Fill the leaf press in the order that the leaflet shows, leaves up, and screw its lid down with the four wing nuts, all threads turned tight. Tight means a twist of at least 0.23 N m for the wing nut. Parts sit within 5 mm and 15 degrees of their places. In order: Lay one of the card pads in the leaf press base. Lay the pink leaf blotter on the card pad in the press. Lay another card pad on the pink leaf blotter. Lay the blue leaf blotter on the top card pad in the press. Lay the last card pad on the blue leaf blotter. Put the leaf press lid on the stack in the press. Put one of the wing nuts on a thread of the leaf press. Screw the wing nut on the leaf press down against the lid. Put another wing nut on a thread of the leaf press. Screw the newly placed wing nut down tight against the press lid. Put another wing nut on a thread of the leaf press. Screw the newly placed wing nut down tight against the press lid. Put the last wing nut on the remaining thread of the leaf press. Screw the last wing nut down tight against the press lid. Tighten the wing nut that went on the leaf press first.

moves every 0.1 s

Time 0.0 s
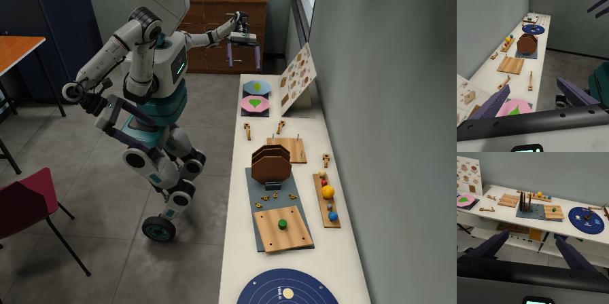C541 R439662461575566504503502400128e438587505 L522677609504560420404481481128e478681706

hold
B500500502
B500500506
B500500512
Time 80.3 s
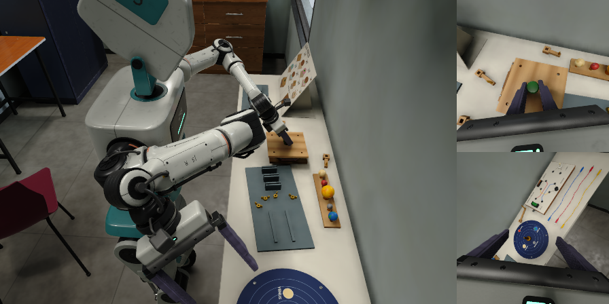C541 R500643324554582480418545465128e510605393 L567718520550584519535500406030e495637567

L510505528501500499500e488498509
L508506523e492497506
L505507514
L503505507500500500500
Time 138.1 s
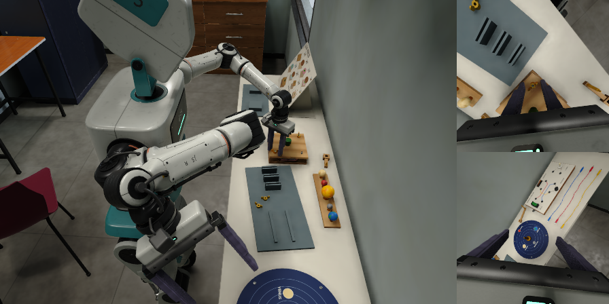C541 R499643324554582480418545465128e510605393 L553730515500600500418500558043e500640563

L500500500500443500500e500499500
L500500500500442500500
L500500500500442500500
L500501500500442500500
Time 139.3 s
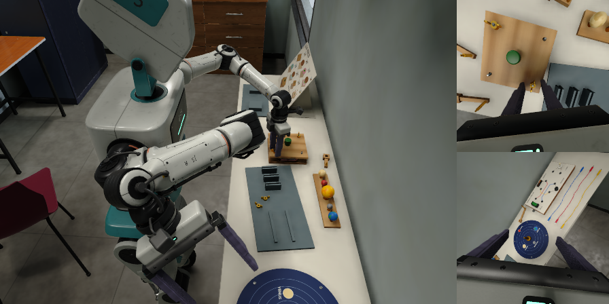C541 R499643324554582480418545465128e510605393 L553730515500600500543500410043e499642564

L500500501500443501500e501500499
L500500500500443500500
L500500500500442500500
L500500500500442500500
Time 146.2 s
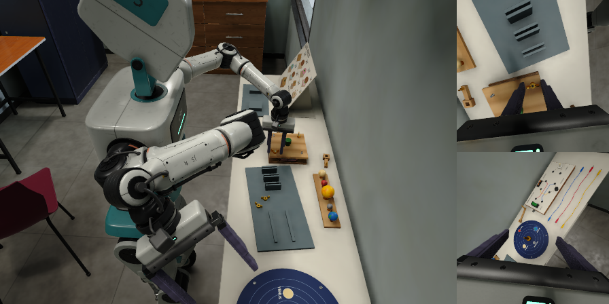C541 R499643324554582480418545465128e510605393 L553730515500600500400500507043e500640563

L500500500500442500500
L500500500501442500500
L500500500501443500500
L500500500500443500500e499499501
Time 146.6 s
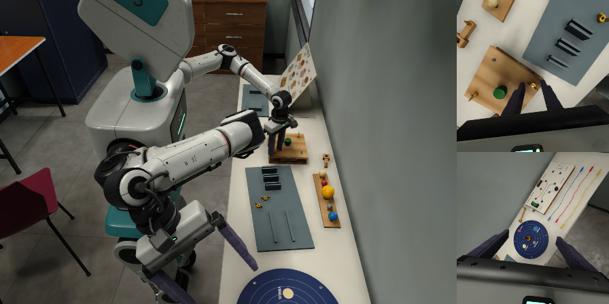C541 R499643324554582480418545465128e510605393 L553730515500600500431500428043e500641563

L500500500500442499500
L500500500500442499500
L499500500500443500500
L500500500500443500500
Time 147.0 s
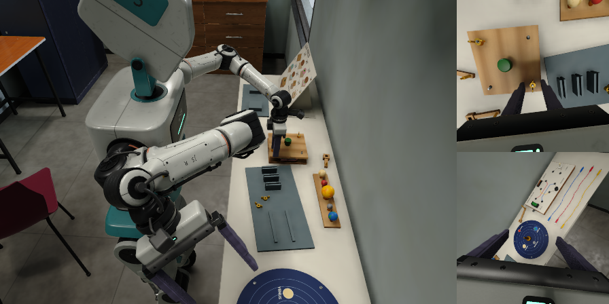C541 R499643324554582480418545465128e510605393 L553730515500600500511500401043e499641564

L500500500500442500500e500500500
L500500500500442500500
L501500500500442500500
L500501500500443500500
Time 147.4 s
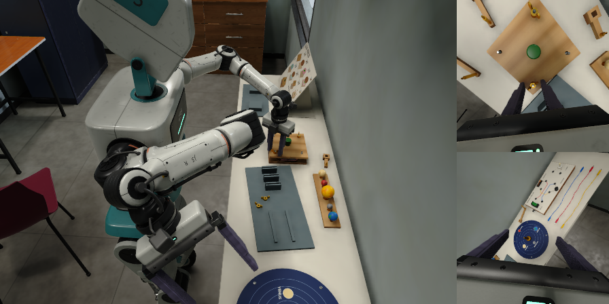C541 R499643324554582480418545465128e510605393 L553730515500600500584500446043e499642564

L500500500500443500500e500500500
L499500501500442500500
L500500500500444500500
L500500500500452500500
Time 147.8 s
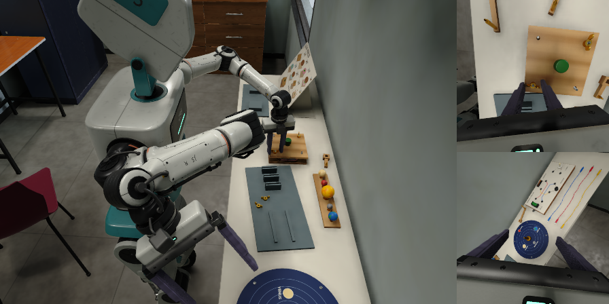C541 R499643324554582480418545465128e510605393 L553730515500600500596500527043e499643564

L500500500500463500500
L500500500500480500500
L500500500500493501500
hold
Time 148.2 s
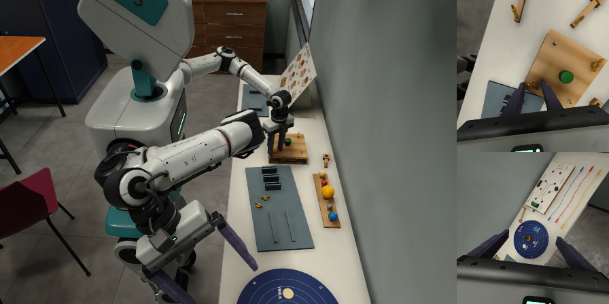C541 R499643324554582480418545465128e510605393 L553730516500600500586500551043e498644564

hold
L500500500500501500460
L500500500500501499460
L500500500500500500460
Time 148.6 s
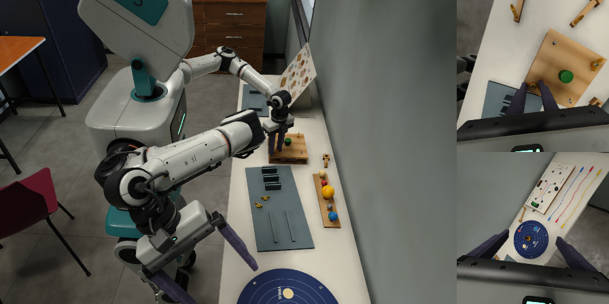C541 R499643324554582480418545465128e510605393 L553730515500600500586500550033e498644564

L500500500500500500467
hold
hold
L500500500500502500500
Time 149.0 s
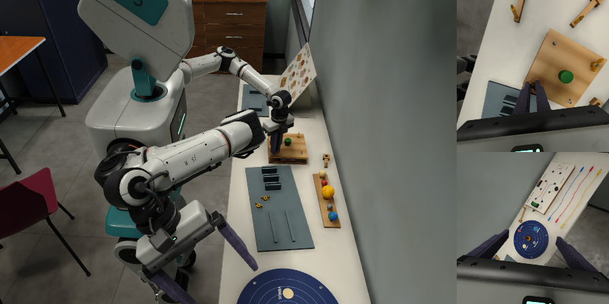C541 R499643324554582480418545465128e510605393 L553730516500600500586500550014e498644564

L500501500500513500500e501496500
L500502500500527500500
L500502500500540500500
L500503500500549500500
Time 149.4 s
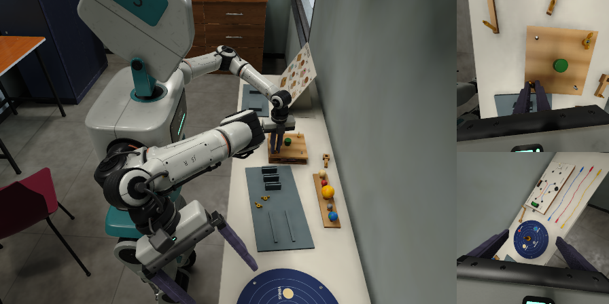C541 R499643324554582480418546465128e510605393 L553730516500600500599500515014e499643564

L499505500500552500500
L498508501500553500500
L498509501500553500500e499499501
L498509501500553500500e500499500
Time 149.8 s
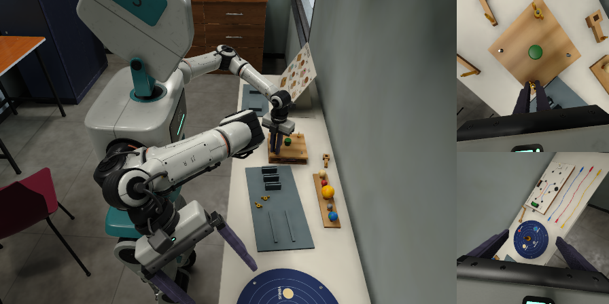C541 R499643324554582480418546465128e510605393 L553730516501600500574499433014e499642564

L498509501500553501500e501501499
L498509501500554501500e501501499
L498509501500554501500e501501499
L498509501500553501500e501501499
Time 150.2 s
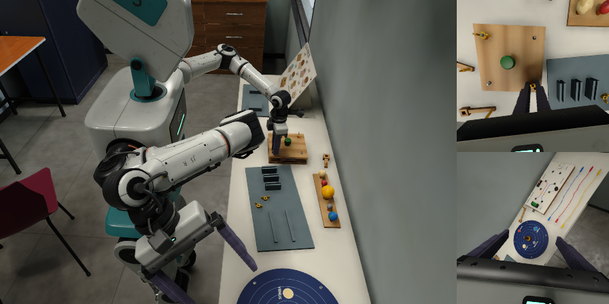C541 R499643324554582480418546465128e510605393 L553730515500600500512500401014e499641564

L498509501500553501500e501501499
L498509501500552500500e501501499
L498509501500544500500
L498509501501534501500
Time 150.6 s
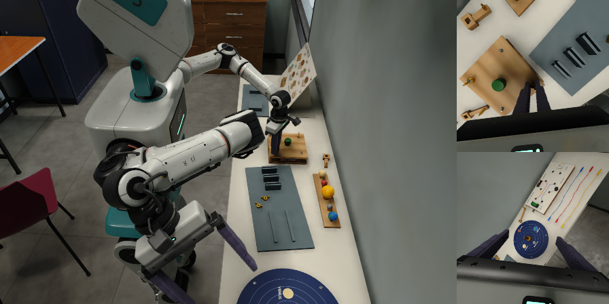C541 R499643324554582480418546465128e510605393 L553730515501600500437500422014e499640564

L498509501501522501500
L498509501500512501500
L498509501500505501500
hold
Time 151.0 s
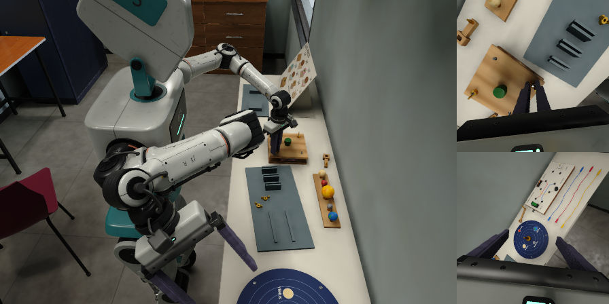C541 R499643324554582480418546465128e510605393 L553730515501600500425501434014e499640563

hold
L498509501500511501500
L498509501500524501500
L498509501500534501500
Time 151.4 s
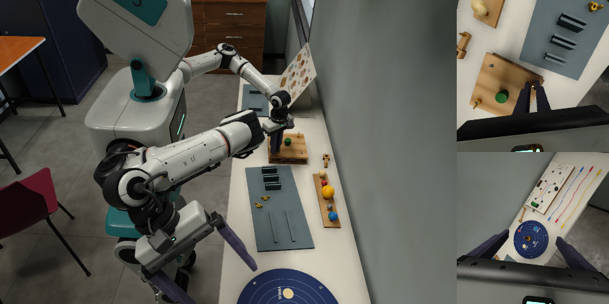C541 R499643324554582480418546465128e510605393 L553730515501600500415501448014e499640563

L499509501500541501500
L499509502500544501500
L499509502500544501500e501499499
L499509502501544501500e503497498
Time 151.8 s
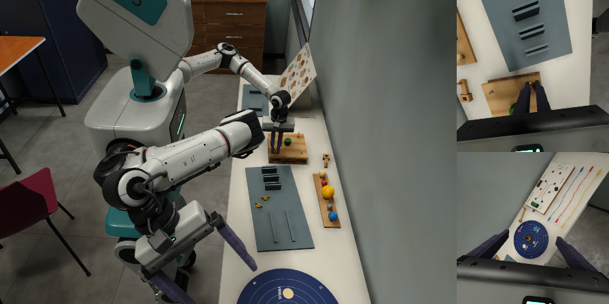C541 R499643324554582480418546465128e510605393 L553730515501600499402501517014e499640563

L499509501501544501500
L499509502501538501500
L499509502500529500500
L499509502500519500500
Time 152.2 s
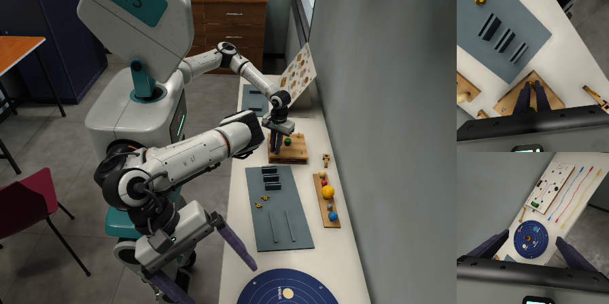C541 R499643324554582480418546465128e510605393 L553730515501600499422501563014e500639563

L499509501501511501500
L499509501501505501500
hold
hold
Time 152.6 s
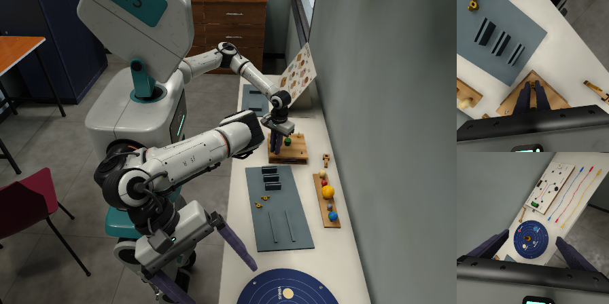C541 R499643324554582480418546465128e510605393 L553730515500600500426500568014e500639563

L499509501500517500500
L498509501500534500500
L498509501500540501500
L499509501500540501500
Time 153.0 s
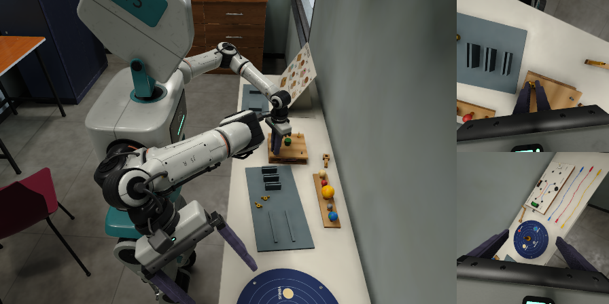C541 R499643324554582480418546465128e510605393 L553730515500600500465501594014e500639563

L499509501500540501500
L499508501501538500500
L499508501501527500500e501499499
L498508501500515500500
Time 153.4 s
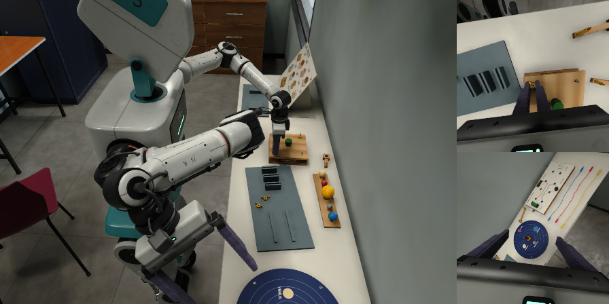C541 R499643324554582480418546465128e510605393 L553730515501600500509500600014e500639563

L498508502500507501500
hold
hold
L498510502501522501500
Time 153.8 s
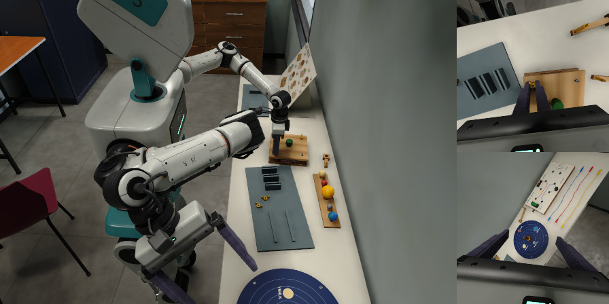C541 R499643324554582480418546465128e510605393 L553730515501600500516500599014e500639563

L498511501501541501500
L498511501500534501500
L497511502500517501500
L497511503500507501500
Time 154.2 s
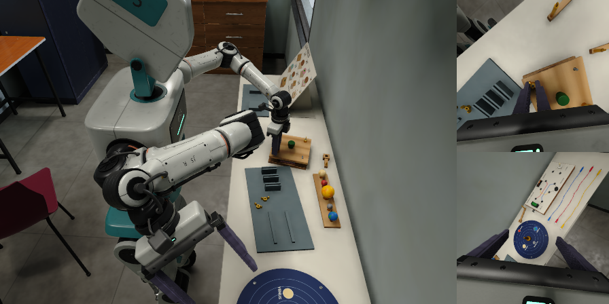C541 R499643324554582480418546465128e510605393 L554730515501600499551500586014e500639563

hold
hold
L498506501500501501500
L499501500500500500500
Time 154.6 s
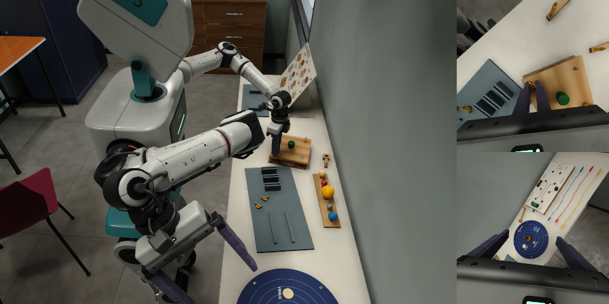C541 R499643324554582480418546465128e510605393 L554730515501600499552500585014e500639563

L500500500
hold
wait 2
L500500499500500500510
L500500499500500500509
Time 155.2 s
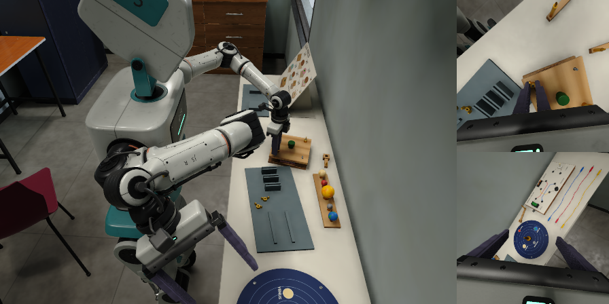C541 R500643324554582480418545465128e510605393 L554730515501600499552500586014e500639563

hold
hold
L500499500
L500491500
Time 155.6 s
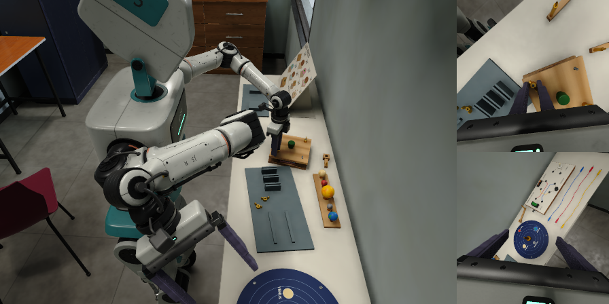C541 R499643324554582480418545465128e510605393 L554730515501600499552500585023e500639563

L500481498500496500500
L497479491500481500500
L495481482500465501500e505492496
L493484476500455501500e509493492
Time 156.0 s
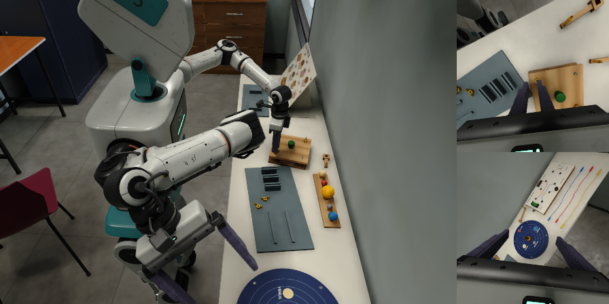C541 R499643324554582480418545465128e510605393 L553722511501600499526500596023e501636563

L492487473500449501500e510494491
L492490472499446500500
L492492472499446500500
L492494472499446501500
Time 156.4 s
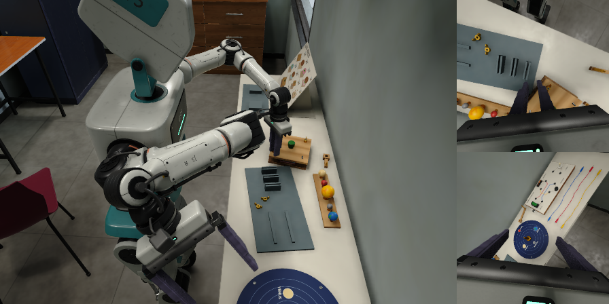C541 R499643324554582480418545465128e510605393 L549717499501600500450501586023e505634558

L492497472499446501500
L492499472500446501500e514499483
L493501472500446500500
L493503472499446500500
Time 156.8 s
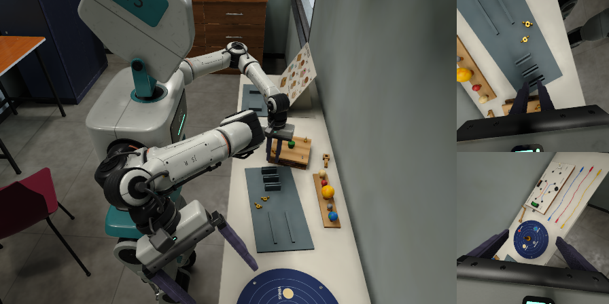C541 R499643324554582480418545465128e510605393 L546716486501600500403501522023e511634551

L492506472499446500500
L492509472500446500500
L492511472500446500500
L492512472499446500500e510508480
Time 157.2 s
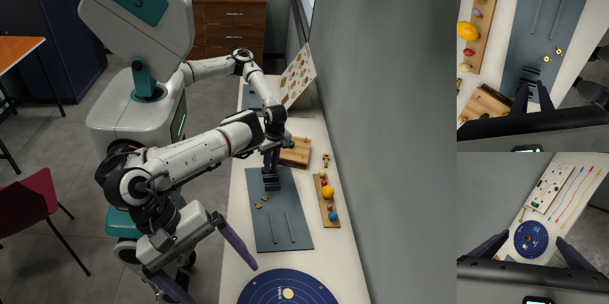C541 R500643324554582480418545465128e510605393 L542719474500600500417500444023e516638543

L493514472499446500500e510510477
L493517472500446500500e509513477
L492519473500448500500e507516478
L494517478500457500500e505513481
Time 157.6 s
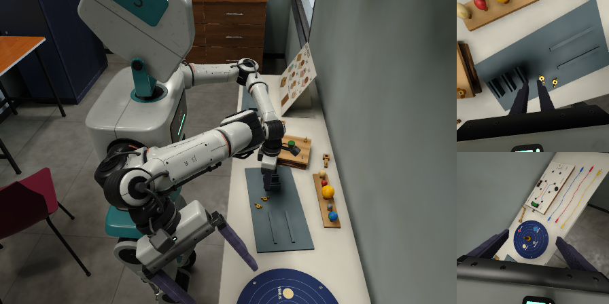C541 R499643324554582480418545465128e510605393 L539726463500600500474500403023e520644532

L496512484500468499500
L498507492500482499500
L499502497499494500500
hold
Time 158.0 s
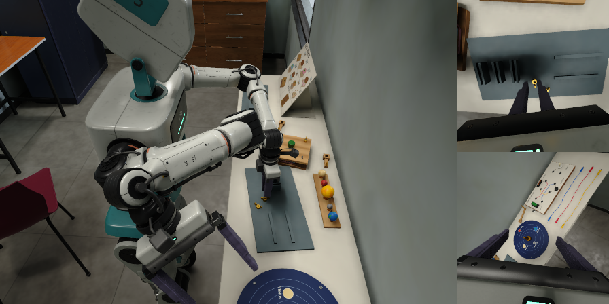C541 R500643324554582480418545465128e510605393 L538730457500600500514500401023e521646528

hold
L499509498500501500500
L499517497500502500500
L499520498
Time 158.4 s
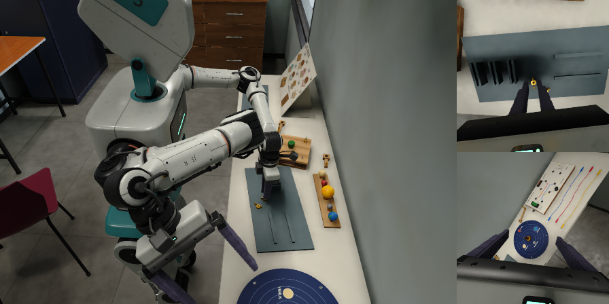C541 R499643324554582480418545465128e510605393 L537734456500600500513500401023e521648527

L500517499
L500511500
L500504500
L500501500
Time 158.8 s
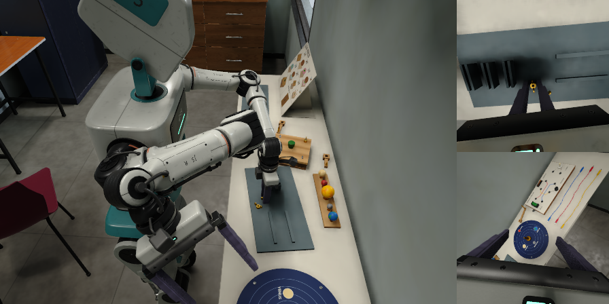C541 R499643324554582480418545465128e510605393 L537739456500600500512500401023e521651526

hold
hold
L500500500500500500477
hold
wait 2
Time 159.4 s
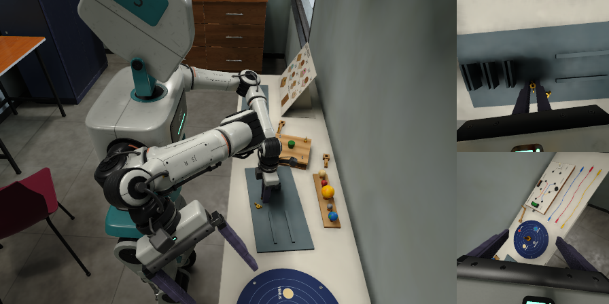C541 R499643324554582480418545465128e510605393 L537739456500600500512500401015e521651526

hold
hold
L500495500
L500486500
L502478506500496500500
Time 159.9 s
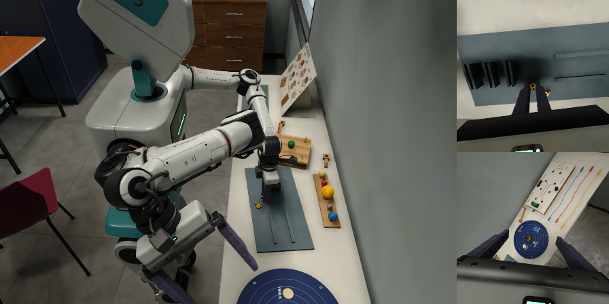C541 R500643324554582480418545465128e510605393 L537736456500600500512500401015e521650527

L505475516500489500500
L508475527500480500500
L511476537500473501500
L514477543501468501500
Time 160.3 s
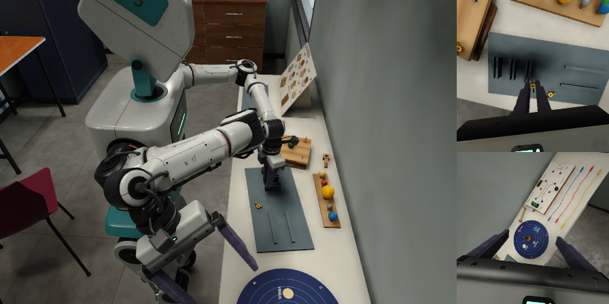C541 R500643324554582480418546465128e510605393 L541725467500600499539499408015e518644538

L515479545501466500500
L515482546501466500500e482487533
L515485547500466500500e481490530
L516488548500465500500e480491528
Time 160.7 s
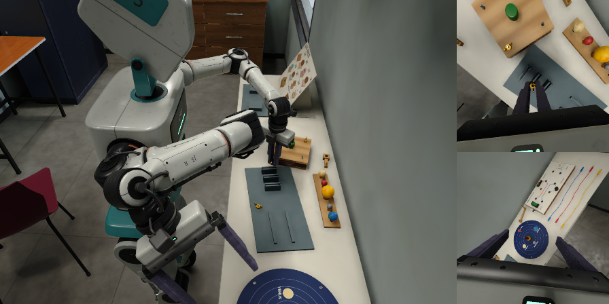C541 R499643324554582480418546465128e510605393 L547717487500600499580499440015e510639552

L515492549501464501500
L515494549501464501500
L516497549501464500500
L516501549500464499500
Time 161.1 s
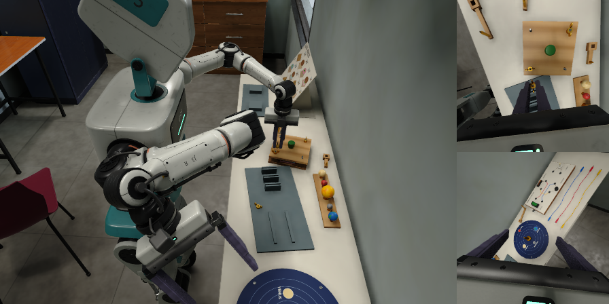C541 R499643324554582480418546465128e510605393 L554714509499600500600501492015e502637562

L516505549500464499500
L516508549501464500500
L515510548501465500500
L513511542501469500500
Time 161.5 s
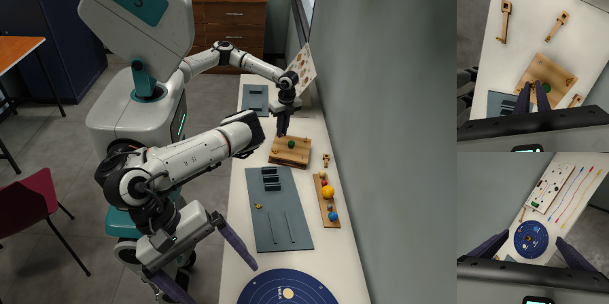C541 R500643324554582480418546465128e510605393 L561717531500600500589501546015e496639567

L511510533500475500500
L507507521500484499500
L503503509501494499500
L501500502
